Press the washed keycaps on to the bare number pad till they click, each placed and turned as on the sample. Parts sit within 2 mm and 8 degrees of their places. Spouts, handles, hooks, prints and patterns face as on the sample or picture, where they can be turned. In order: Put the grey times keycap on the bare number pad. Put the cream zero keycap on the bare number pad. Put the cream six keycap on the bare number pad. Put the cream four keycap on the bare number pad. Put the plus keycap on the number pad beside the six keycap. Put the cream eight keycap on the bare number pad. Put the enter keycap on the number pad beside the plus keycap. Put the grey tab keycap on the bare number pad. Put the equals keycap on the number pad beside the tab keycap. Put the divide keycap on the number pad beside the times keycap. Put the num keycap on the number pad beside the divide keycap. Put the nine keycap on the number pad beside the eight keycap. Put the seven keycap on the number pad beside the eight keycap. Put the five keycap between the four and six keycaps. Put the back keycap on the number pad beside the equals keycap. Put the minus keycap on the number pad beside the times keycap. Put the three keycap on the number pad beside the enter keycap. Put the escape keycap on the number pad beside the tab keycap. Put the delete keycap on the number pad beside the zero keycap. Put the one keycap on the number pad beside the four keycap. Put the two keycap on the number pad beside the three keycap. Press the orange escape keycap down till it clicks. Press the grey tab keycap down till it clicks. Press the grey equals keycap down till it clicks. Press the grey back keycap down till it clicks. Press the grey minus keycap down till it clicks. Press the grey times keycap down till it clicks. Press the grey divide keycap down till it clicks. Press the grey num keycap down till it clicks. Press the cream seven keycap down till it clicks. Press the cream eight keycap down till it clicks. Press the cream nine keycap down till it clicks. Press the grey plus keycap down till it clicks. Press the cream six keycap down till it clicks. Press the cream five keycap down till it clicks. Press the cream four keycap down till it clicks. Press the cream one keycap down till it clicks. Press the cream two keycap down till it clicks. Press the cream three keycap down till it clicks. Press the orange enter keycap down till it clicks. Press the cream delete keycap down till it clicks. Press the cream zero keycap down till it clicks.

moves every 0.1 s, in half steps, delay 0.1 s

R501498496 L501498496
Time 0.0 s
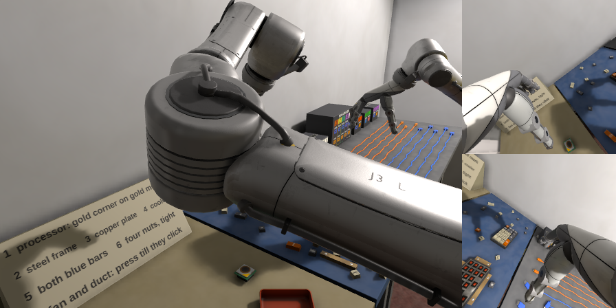C521 R605572485500600500426500567104t509490633i525612635m507613635r489613631e696573459 L505556418500600500574500433104t509510633i525388635m506387635r489387631e495521319

Ri499500500m500498500
Ri497500500m499479498r500489501
Ri494500500m498453484r499455493
Ri493500499m500442458r499437468
Rm501459454r500448443
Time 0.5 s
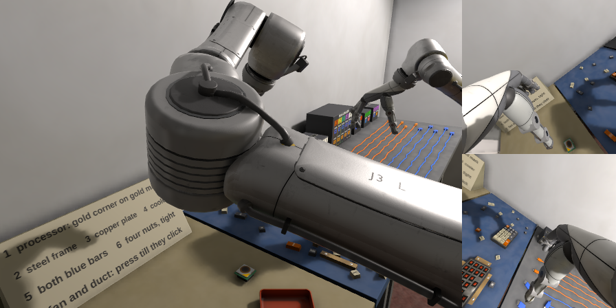C521 R605572485500600500426500567094t509490633i522612635m505587632r488595632e696573459 L505556417500600500574500433104t509510633i525388635m506387635r489387631e495521319

Rm502483468r500477450
Rr501495477
Rm500499494r501499493
Rm500500495r501500497
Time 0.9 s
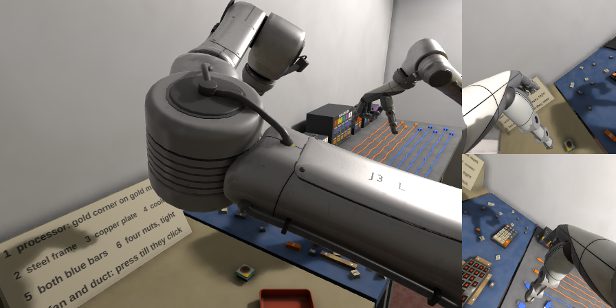C521 R605572485500600500426500567073t509490633i517612634m507547585r488543574e696573459 L505556417500600500574500433104t509510633i525388635m506387635r489387631e495521319

hold
hold
R502520498t500503501i499497501
R504542499t501506501i500490502
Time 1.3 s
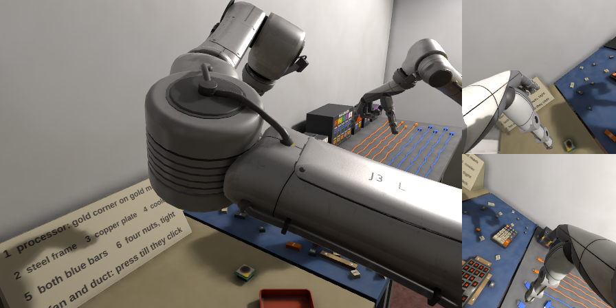C521 R605572485500600500426500567073t509490633i517612634m507547580r489543571e696573459 L505556417500600500574500433104t509510633i525388635m506387635r489387631e495521319

R504536499t502509500i500487501
Rt502510500i500487500 L500498498
Rt502510499i500490497
Rt502510498i500490494
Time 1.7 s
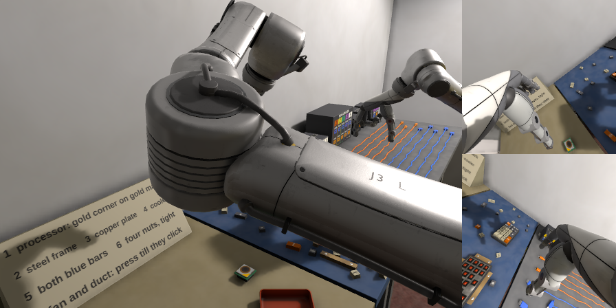C521 R606579485500600500426500567057t510500634i516598635m507547580r489543571e698577457 L505556418500600500574500433104t509510633i525388635m506387635r489387631e495521319

Rt502510494i500490491
Rt502510492i500491491
R501496496t502509491i500491495
Rt502509494i501491498
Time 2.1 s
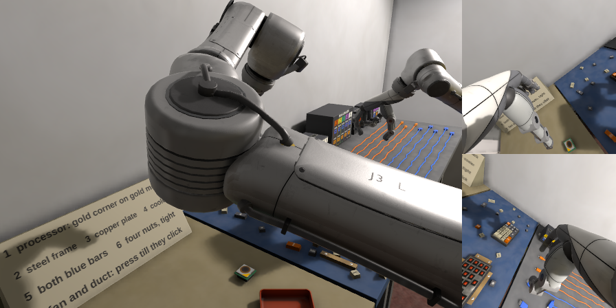C521 R606579485500600500426500567036t513514628i517584626m507547580r489543571e698577457 L505556418500600500574500433104t509510633i525388635m506387635r489387631e495521319

Rt502509497i501490500
R499496496t501507499i501494500
Rt501505500i501494500
Rt501504500
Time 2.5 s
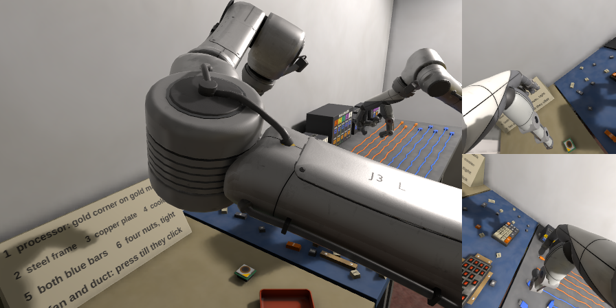C521 R606578485500600500426500567020t515524622i518573624m507547580r489543571e698577457 L505556418500600500574500433104t509510633i525388635m506387635r489387631e495521319

hold
R501494496t501505500 L501496496
R501486496t500502499i500498499e496492501 L501488496e501492504
R502476498t500505499i500494498m500500498r500501498e496480501 L501476496e501480504
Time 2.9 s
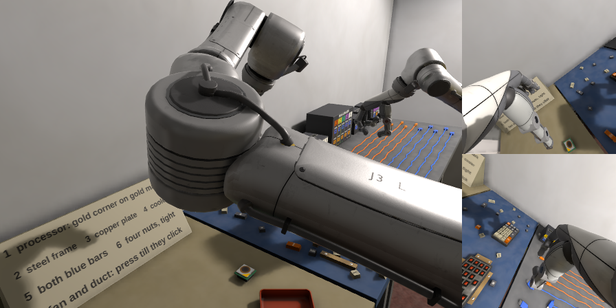C521 R606578485500600500426500567013t516529622i518570624m507547580r489543571e698577457 L505556418500600500574500433104t509510633i525388635m506387635r489387631e495521319

R502464498t500501500i499500500m500501500r500501500e496468501 L499464496e501468504
R501456496t500501500r500500501e496460501 L499458496e501462504
R499446496i500503501e495452503 L502448498e501456504
R499442496i500501500e495448503 L502442498e503452505
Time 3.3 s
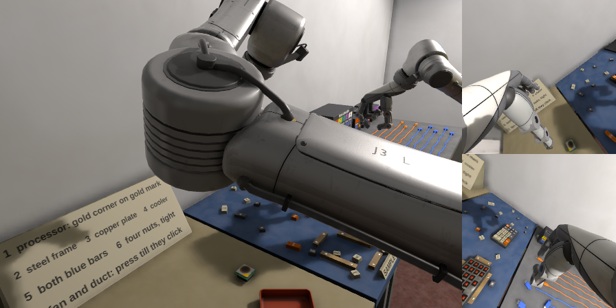C521 R606572485500600500426500567010t517532622i518569624m507547580r489544571e698570457 L505550417500600500574500433104t509510633i525388635m506387635r489387631e495515319

R500446498e495452503 L501446496e503454504
R502454498e496458501 L499454496e501460504
R501458496e496460501 L499458496e501462504
R501458496e496462501 L500460498e501462504
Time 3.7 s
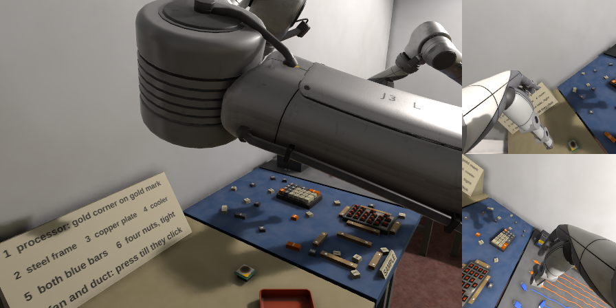C521 R606561485500600500426500567011t517532622i518570624m507548580r489543572e697560457 L505539417500600500574500433104t509510633i525388635m506387635r489387631e495505319

R499456496e496460501 L501456496e501462504
R500452498e496456501 L501454496e501460504
R502454498e496456501 L501456496e501458504
R501456496e496458501 L499456496e501460504
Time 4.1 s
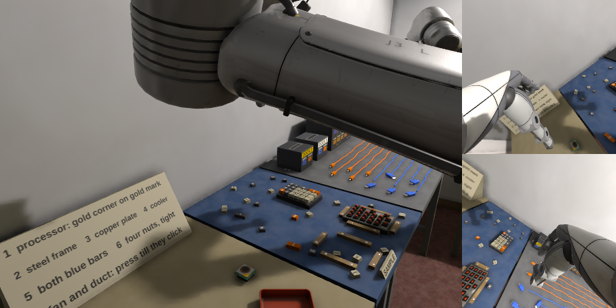C521 R606552485500600500426500567011t517532622i518570624m507548580r489543572e697551457 L505530418500600500574500433104t509510633i525388635m506387635r489387631e495496319

R501454496e496458501 L499454496e501460504
R499452496e494456501 L501454496e501458504
R499454496e496458501 L501454496e501458504
R501454496e496456501 L501454496e501458504
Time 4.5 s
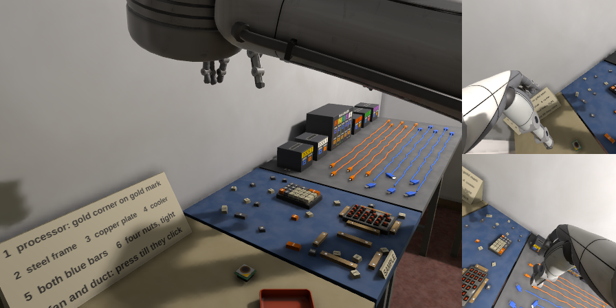C521 R606543485500600500426500567011t517532622i518570624m507548580r489543572e697542457 L505521418500600500574500433104t509510633i525388635m506387635r489387631e495487319

R501452496e496456501 L499454496e501458504
R502450498e496454501 L500452498e501456504
R500452498e496456501 L499452496e501456504
R499454496e496456501 L501454496e501458504
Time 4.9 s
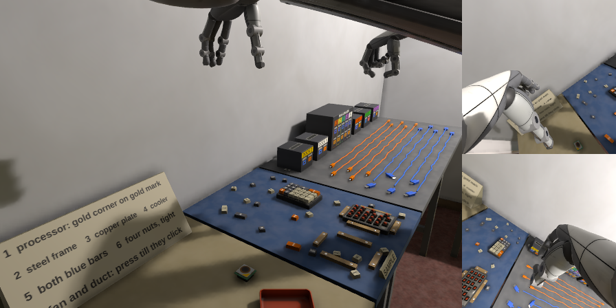C521 R606534485500600500426500567011t517532622i518570624m507548580r489543572e698533457 L505512418500600500574500433104t509510633i525388635m506387635r489387631e495478319

R501460496e496460501 L501460496e499462504
R501468496e498468498 L501468496e499468504
R501478496e498480498 L501480496e499480504
hold
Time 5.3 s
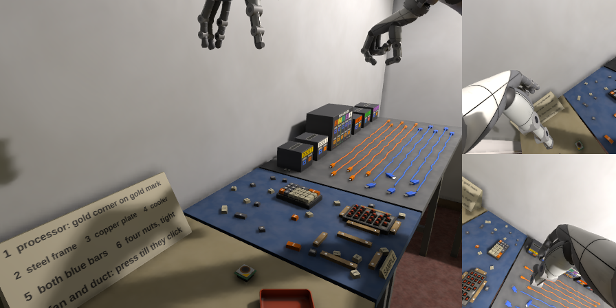C521 R606526485500600500426500567011t517532622i518570624m507548580r489543572e698524457 L505504418500600500574500433104t509510633i525388635m506387635r489387631e495469319

hold
hold
R500496498 B499499503
B498495509
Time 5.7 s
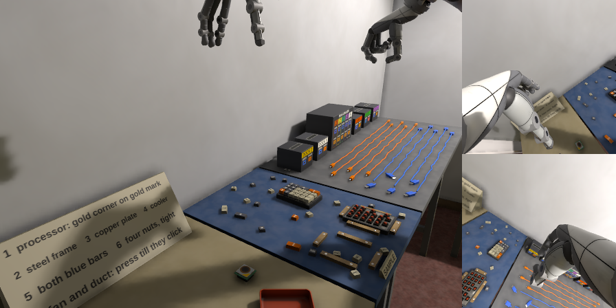C521 R606525485500600500426500567011t517532622i518570624m507548580r489543572e698523457 L505503418500600500574500433104t509510633i525388635m506387635r489387631e495468319

L501496496 B496489519
B494483529
B492478538
B490473546
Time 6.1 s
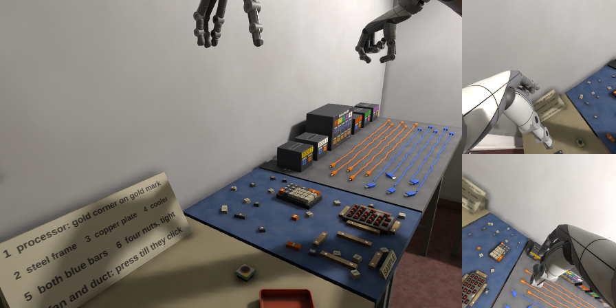C521 R601525485500600500423500563011t517532622i518570624m507548580r489543572e695523461 L503503413500600500577500436104t509510633i525388635m506387635r489387631e499468314

B489468555
B488464563
B487461569
B486458574
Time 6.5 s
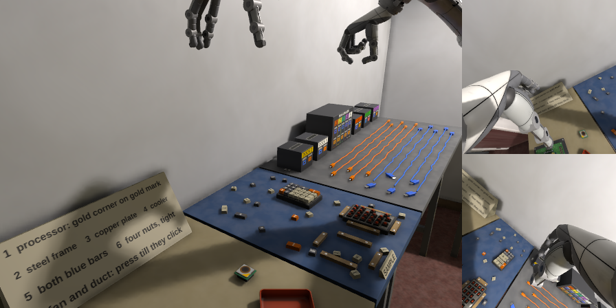C521 R587525484500600500414500551011t517532622i518570624m507548580r489543572e683523475 L501503398500600500586500449104t509510633i525388635m506387635r489387631e512468299

B485455578
B485452582
B484451585
B484451585
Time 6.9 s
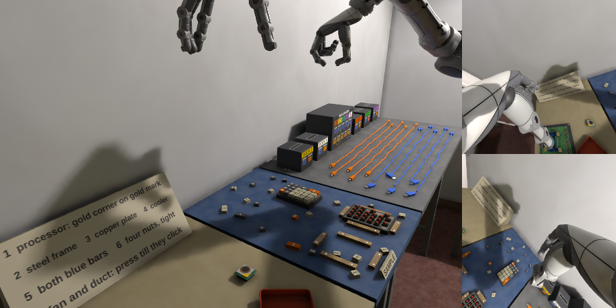C521 R567525479500600500405500531011t517532622i518570624m507548580r489543572e662523492 L502503376500600500595500469104t509510633i525388635m506387635r489387631e534468282

B484450585
B485451584
B485453582
B485455579
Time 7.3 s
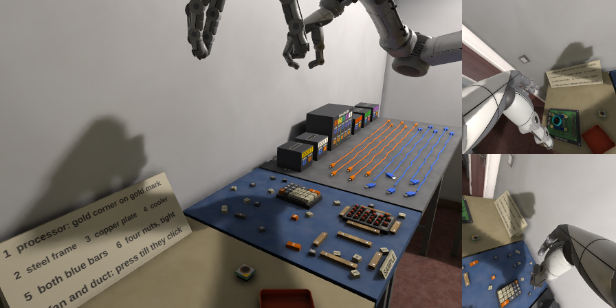C521 R546525469500600500400500507011t517532622i518570624m507548580r489543572e636523504 L509503353500600500600500493104t509510633i525388635m506387635r489387631e563468270

B486457574
B487460569
B488464562
B489469555
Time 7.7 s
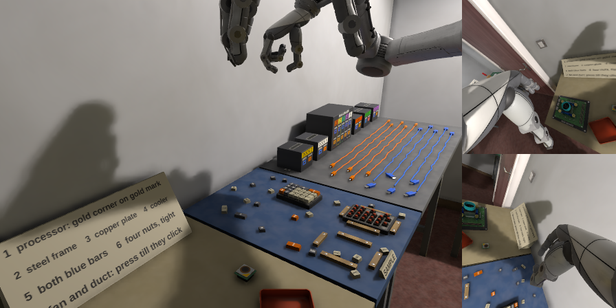C521 R531525456500600500401500485011t517532622i518570624m507548580r489543572e611523509 L520503335500600500599500515104t509510633i525388635m506387635r489387631e590468265

B491474546
L503498495 B492479537
B494484528
B496489519
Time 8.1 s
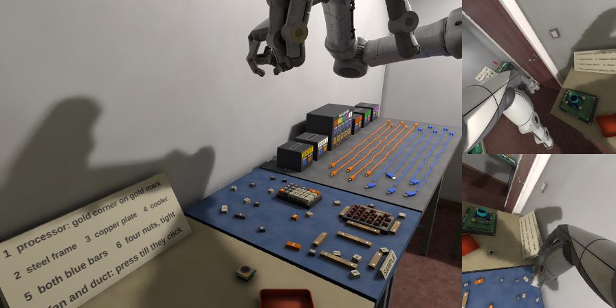C521 R523525446500600500404500471011t517532622i518570624m507548580r489543572e594523510 L528503324500600500596500528104t509510633i525388635m506387635r489387631e608468264

B498495509
hold
hold
hold
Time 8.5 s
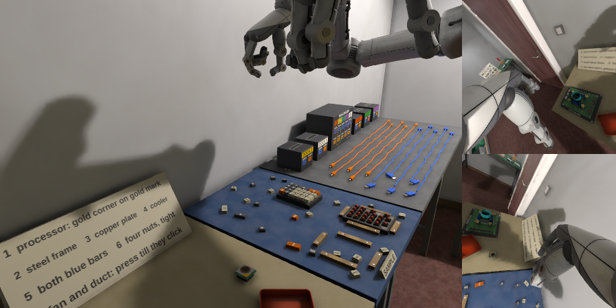C521 R521525443500600500405500468011t517532622i518570624m507548580r489543572e590523509 L530503322500600500595500532104t509510633i525388635m506387635r489387631e612468265

hold
hold
hold
hold
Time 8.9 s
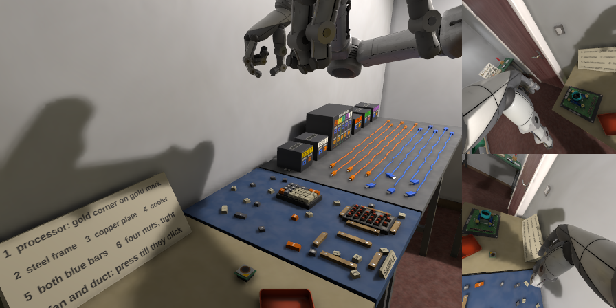C521 R521525443500600500405500468011t517532622i518570624m507548580r489543572e590523509 L530503322500600500595500532104t509510633i525388635m506387635r489387631e612468265

hold
hold
R504502497502498500500
R501514494504490497500 L504498499
